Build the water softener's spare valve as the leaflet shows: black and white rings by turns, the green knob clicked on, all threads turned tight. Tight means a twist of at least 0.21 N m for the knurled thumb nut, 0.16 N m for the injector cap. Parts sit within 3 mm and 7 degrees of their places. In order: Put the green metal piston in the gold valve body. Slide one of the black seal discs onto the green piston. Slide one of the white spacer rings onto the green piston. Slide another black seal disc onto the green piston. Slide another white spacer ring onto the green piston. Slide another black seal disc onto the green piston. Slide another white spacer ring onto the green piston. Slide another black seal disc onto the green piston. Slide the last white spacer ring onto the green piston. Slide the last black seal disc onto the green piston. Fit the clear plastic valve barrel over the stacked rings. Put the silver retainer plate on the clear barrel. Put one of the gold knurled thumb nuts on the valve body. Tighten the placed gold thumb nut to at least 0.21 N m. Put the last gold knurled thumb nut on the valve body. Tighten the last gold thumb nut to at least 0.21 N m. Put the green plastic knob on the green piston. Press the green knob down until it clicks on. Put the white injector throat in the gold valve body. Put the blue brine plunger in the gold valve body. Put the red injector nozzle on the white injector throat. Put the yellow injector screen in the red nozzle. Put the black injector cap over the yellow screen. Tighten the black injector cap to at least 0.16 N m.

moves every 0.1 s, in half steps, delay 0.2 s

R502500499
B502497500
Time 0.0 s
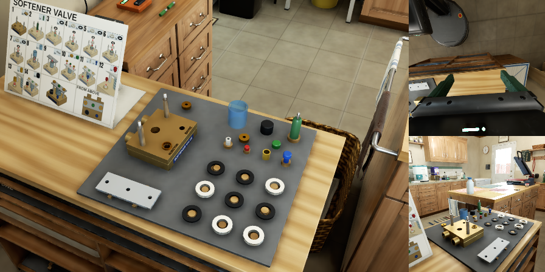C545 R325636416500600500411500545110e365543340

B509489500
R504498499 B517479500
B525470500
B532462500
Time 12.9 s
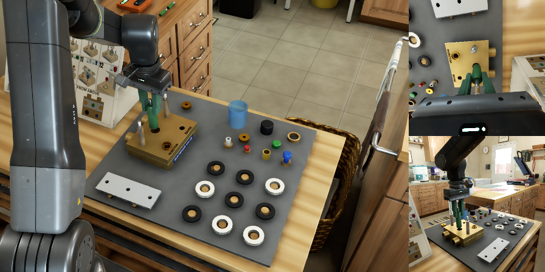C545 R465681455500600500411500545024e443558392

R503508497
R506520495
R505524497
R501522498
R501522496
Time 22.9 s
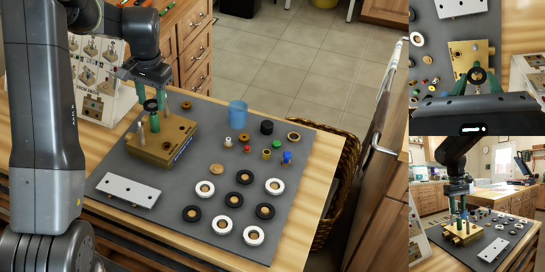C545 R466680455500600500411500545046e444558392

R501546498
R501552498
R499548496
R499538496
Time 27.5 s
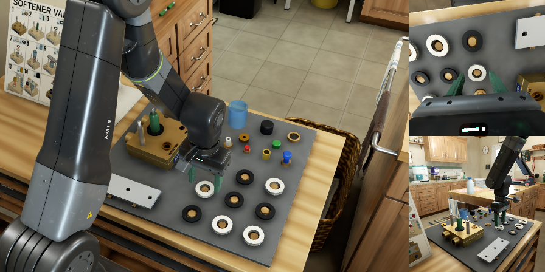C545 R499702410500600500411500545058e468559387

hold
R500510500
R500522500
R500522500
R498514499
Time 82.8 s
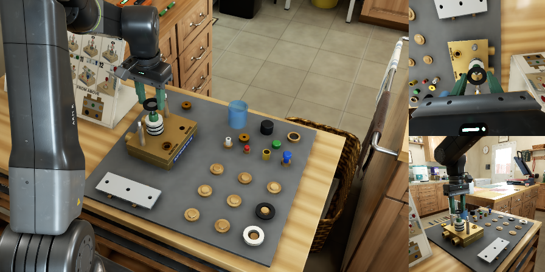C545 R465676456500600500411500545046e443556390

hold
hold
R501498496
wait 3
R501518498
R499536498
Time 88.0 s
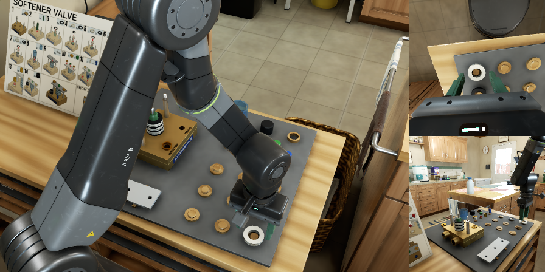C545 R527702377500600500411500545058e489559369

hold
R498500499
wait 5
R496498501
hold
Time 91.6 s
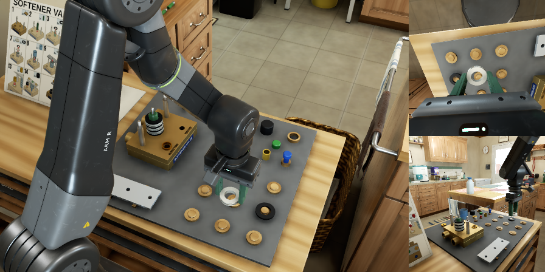C545 R508689400500600499411500545046e468552372

R436468581
R434470580
R434472580
R434474580
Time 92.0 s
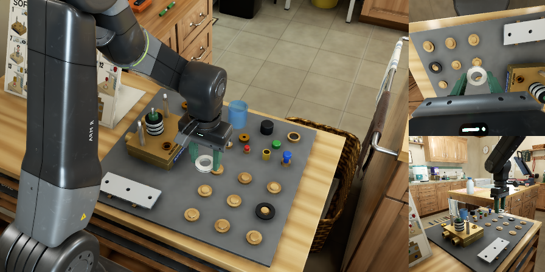C545 R496682416500600499411500545046e457550375

R433476582
R433478582
R435482578
R437486577
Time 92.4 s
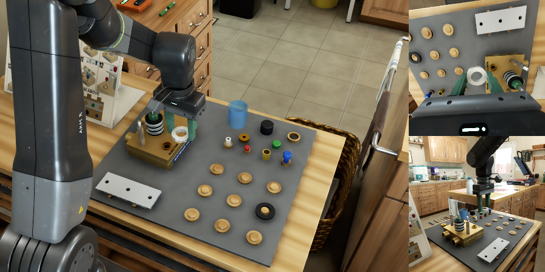C545 R480676437500600499411500545046e449551380

R444490567
R457496552
R471502535
R481506521
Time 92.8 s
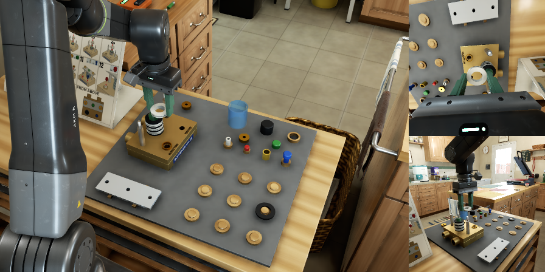C545 R469674451500600499411500545046e444554387

R491506510
R497506503
R498504499
hold
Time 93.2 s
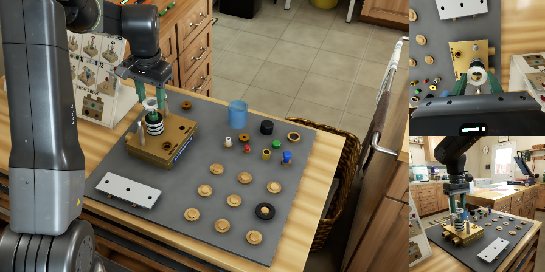C545 R465676455500600500411500545046e443556390

hold
hold
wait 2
R503498497
hold
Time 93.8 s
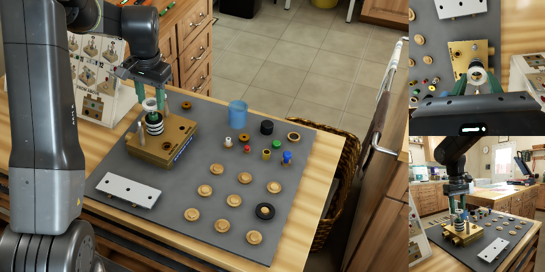C545 R465676456500600500411500545046e443556390

hold
hold
R501516498
R501532498
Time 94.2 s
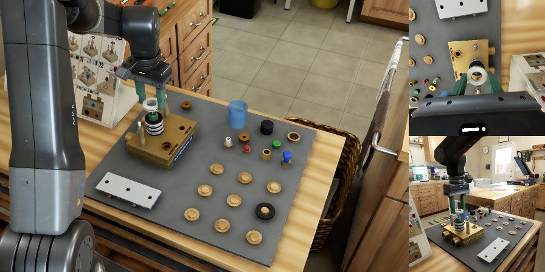C545 R466677456500600500411500545046e443556390

R501536498
R501530498
R501524498
R501516498
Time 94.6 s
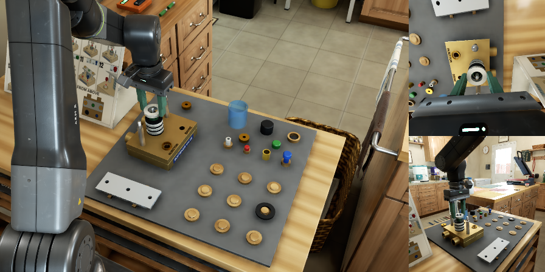C545 R466684456500600500411500545046e444559394

R501508498
R499504498
hold
hold
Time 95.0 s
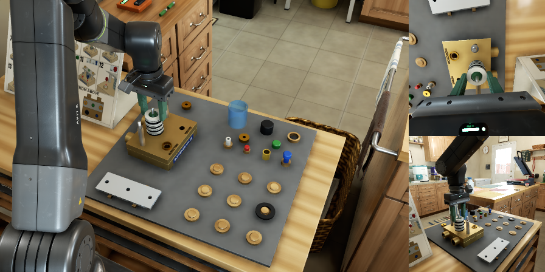C545 R466686456500600500411500545046e444560396

R501498498
hold
R501498498500500500512
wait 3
R501496498
R501478498
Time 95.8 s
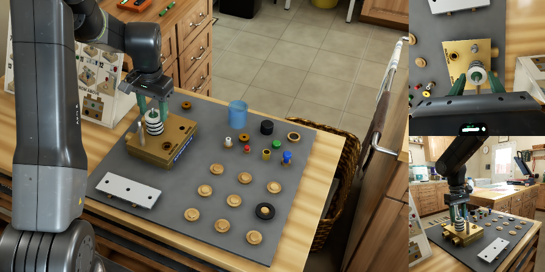C545 R466686456500600500411500545058e444560396

R504460495
R515450484
R530450471
R551464455
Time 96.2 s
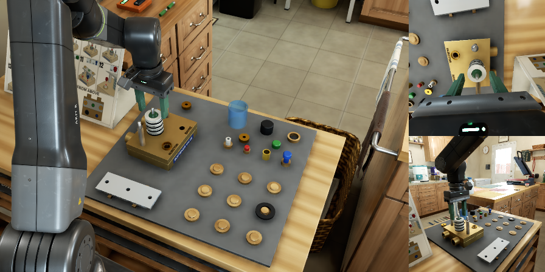C545 R466681455500600500411500545058e444557391

R568482439
R576496433
R577504431
R576512433
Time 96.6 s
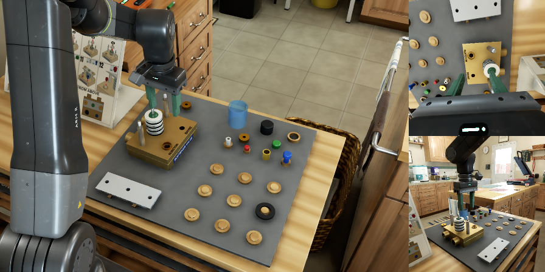C545 R478674444499600500411500545058e450553382

R575516433
R575520433
R575524433
R574526435
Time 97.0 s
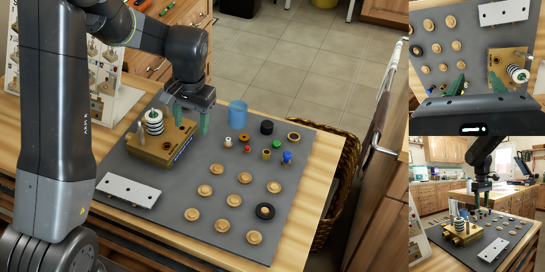C545 R497678428499600500411499545058e458552378

R573528436
R572532436
R571536438
R569538437
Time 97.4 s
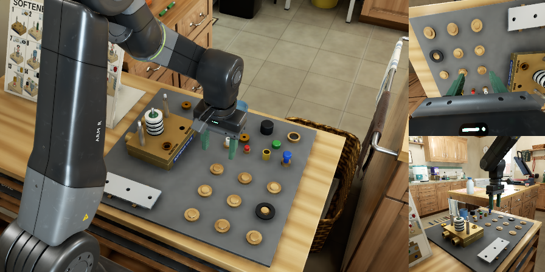C545 R512684415499600500411499545058e469554377

R567540439
R560542445
R552542453
R538538465
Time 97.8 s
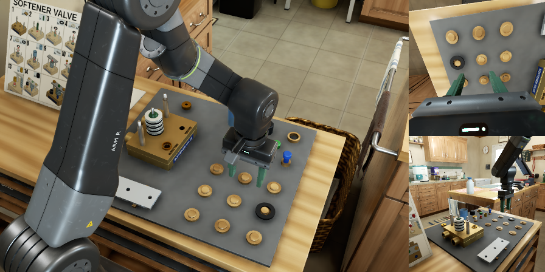C545 R527693402499600500411499545058e482559376

R526532476
R512522487
R504514493
R501510496
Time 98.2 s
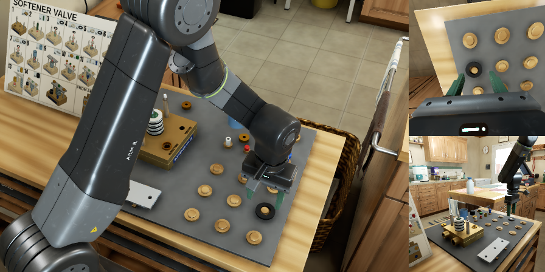C545 R535702395499600500411499545058e490564377

hold
R498500499
R496500499
hold
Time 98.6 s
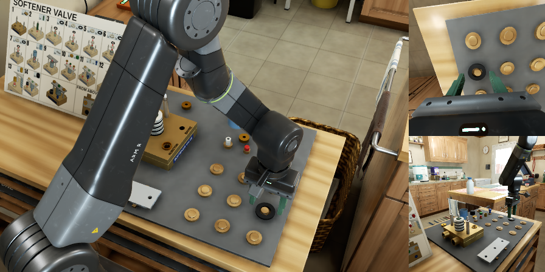C545 R536703394500600500411500545058e491565378

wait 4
R496498499
hold
hold
R498498499
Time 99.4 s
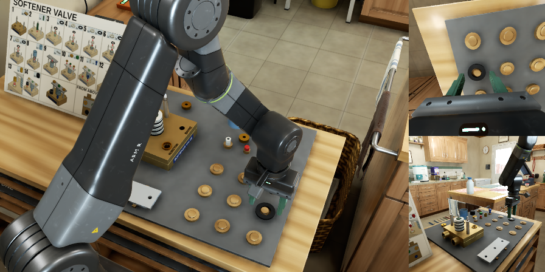C545 R535703394500600500411500545058e491565378

hold
R498500499
R499508498
R499518498
R499518498
R499514498
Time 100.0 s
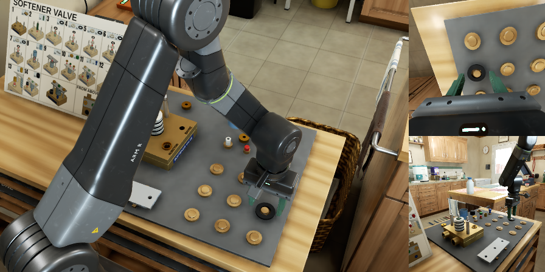C545 R535705394500600500411500545058e492566379

R497508497
hold
R498500499
hold
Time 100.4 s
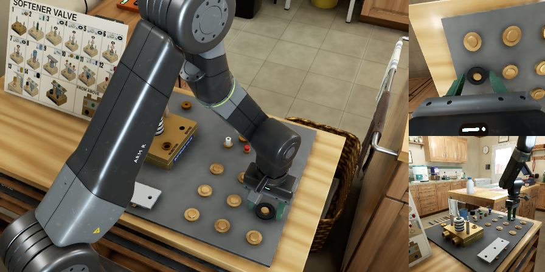C545 R535708394500600500411500545058e493568380

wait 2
R498498499501500498483
hold
R498498499500500500500
hold
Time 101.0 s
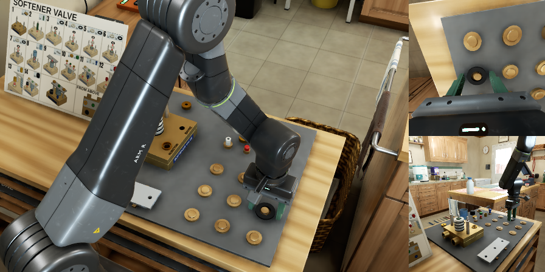C545 R535708394500600500411500545058e493568380

hold
hold
R496488501
R491470503500500500494
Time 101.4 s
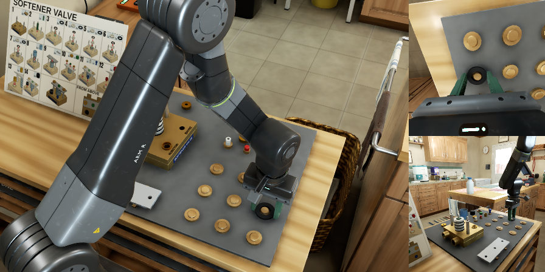C545 R535708394500600500411500545046e493568380

R476452516
R454444534
R439444551
R430450558
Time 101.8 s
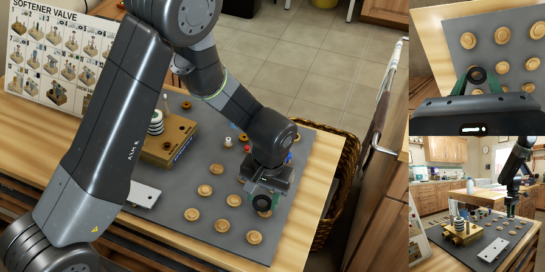C545 R528697400500600500411500545046e485562378

R426454559
R425458561
R425462561
R425466563
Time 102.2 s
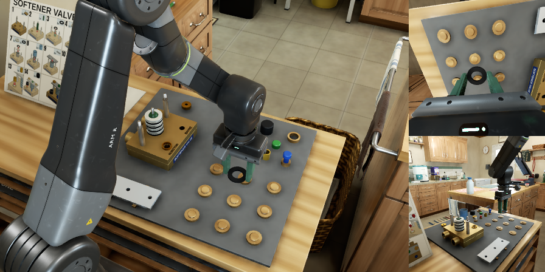C545 R515689412500600500411501545046e471556378

R425466563
R425470563
R425472563
R422472564
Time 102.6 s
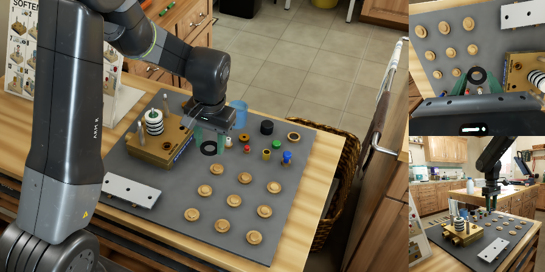C545 R498682426500600499411501545046e459553380

R422474564
R423478562
R425482561
R430486560
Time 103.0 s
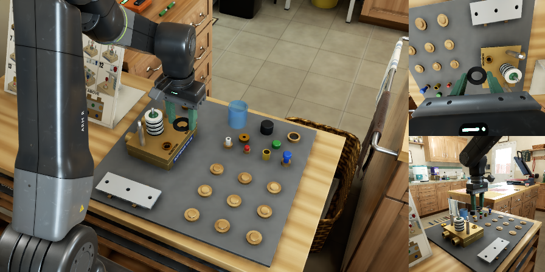C545 R479676443500600499411501545046e450553383

R439492551
R453498538
R468502524
R481506513
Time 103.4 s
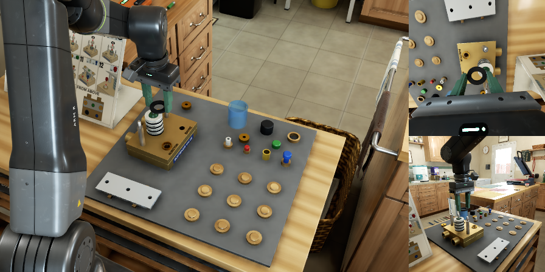C545 R467675454500600499411500545046e444555387

R489506507
R495506503
R498504499
hold
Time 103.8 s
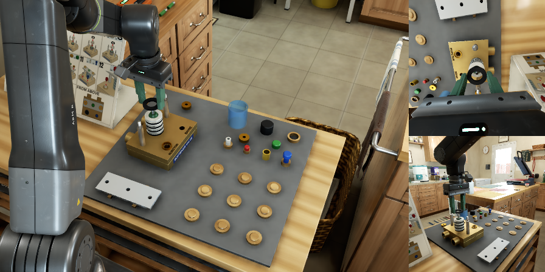C545 R465676456500600500411500545046e443556390

hold
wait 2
R503498497
hold
hold
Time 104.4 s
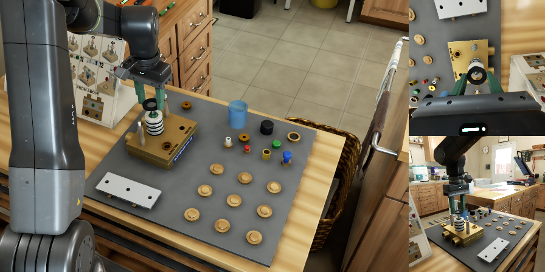C545 R465676456500600500411500545046e443556390

R501500496
hold
hold
R499512498
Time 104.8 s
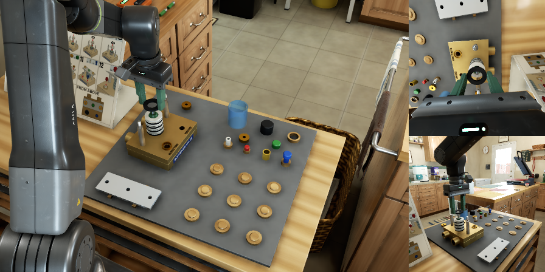C545 R466677455500600500411500545046e443556390

R499524498
R501526498
R501522498
R501518496
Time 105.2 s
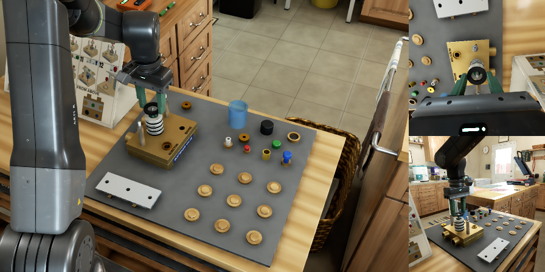C545 R466681455500600500411500545046e444558392

R501512498
R501506498
hold
R499500498
